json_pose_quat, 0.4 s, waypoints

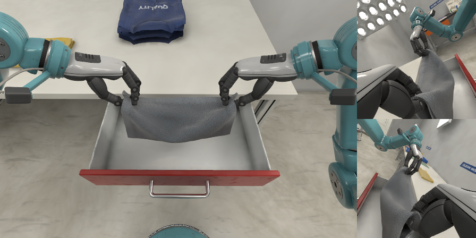R 450 -123 914, -7 27 -96, 45 87 21, 3, tips 16 41 122, 21 58 124, 4 59 124. L 450 117 914, -8 -27 -96, -44 87 -21, 2, tips 16 -40 122, 20 -58 125, 4 -57 124. Base. Head 0 56. Camera 197 0 1218, 56 0 -83, 0 -100 0
{"right": {"position": [0.450, -0.123, 0.914], "rotation": [0.067, -0.223, -0.964, -0.126], "gripper": 0.003, "thumb": [0.016, 0.041, 0.122], "index": [0.021, 0.058, 0.124], "middle": [0.004, 0.059, 0.124]}, "left": {"position": [0.450, 0.117, 0.914], "rotation": [0.068, 0.218, -0.966, 0.125], "gripper": 0.002, "thumb": [0.016, -0.040, 0.122], "index": [0.020, -0.058, 0.125], "middle": [0.004, -0.057, 0.124]}, "base": [0.000, 0.000, 0.000], "head": [0.001, 0.978]}

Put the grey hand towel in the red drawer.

{"right": {"position": [0.439, -0.123, 0.778], "rotation": [0.112, -0.208, -0.967, -0.092], "gripper": 0.000, "thumb": [0.016, 0.049, 0.119], "index": [0.020, 0.052, 0.122], "middle": [0.004, 0.056, 0.123]}, "left": {"position": [0.439, 0.118, 0.778], "rotation": [0.112, 0.204, -0.968, 0.092], "gripper": 0.000, "thumb": [0.016, -0.049, 0.119], "index": [0.020, -0.049, 0.122], "middle": [0.004, -0.055, 0.123]}}
